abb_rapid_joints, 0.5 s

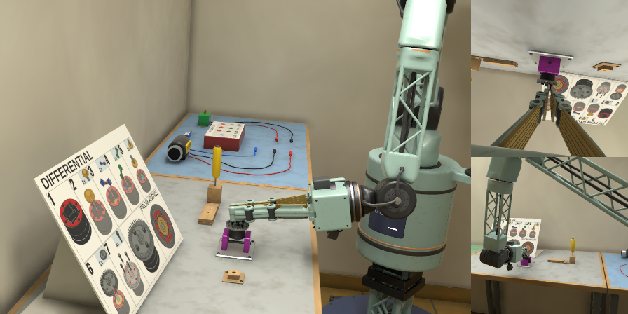R joints -21 53 115 -101 75 -13, 863 -23 98, 56 -80 -21, 82 57 0, 5. Torso joints 50. Base. Camera 1839 758 584, -74 -61 -28, -65 76 7
MoveAbsJ [-21.1,52.5,114.8,-100.8,75.5,-12.7], vmax, fine, tool0;
g_MoveTo 5.1;
Set_torso [49.6];
Set_base [0.0,0.0,0.0];

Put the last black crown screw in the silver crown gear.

MoveAbsJ [-21.1,52.9,114.7,-100.9,75.4,-12.4], vmax, fine, tool0;
g_MoveTo 0.0;
